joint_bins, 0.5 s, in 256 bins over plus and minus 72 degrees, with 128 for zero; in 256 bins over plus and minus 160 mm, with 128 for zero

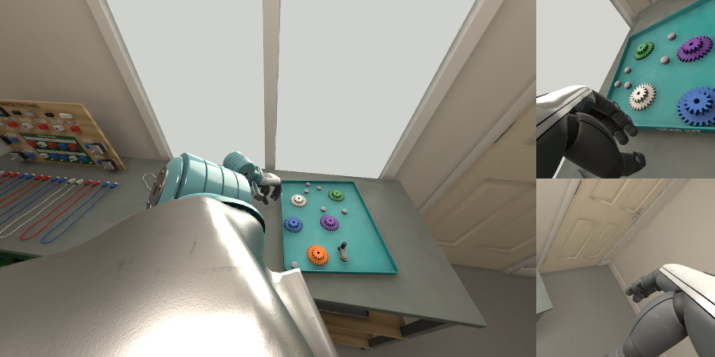R joints 120 26 -61 98 80 -114 66, 459 -111 506, 0 0 -100, 100 0 0, 96, tips 15 -12 123, 21 106 124, 4 106 125. L joints -33 19 53 135 43 -76 4, 243 496 82, 0 0 -100, -92 -40 0, 21, tips 15 -29 124, 24 -65 125, 6 -65 125. Torso joints 314. Base. Head 71 42. Camera 93 79 577, 24 71 -66, 95 -32 0

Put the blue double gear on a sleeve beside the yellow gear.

128 128 128 128 128 128 128 255 128 128 128 128 128 128 128 128 128 136 127 111 135 110 122 141 91 128 135 128 128 121 128 128 121 128 128 128 128 128 128 128
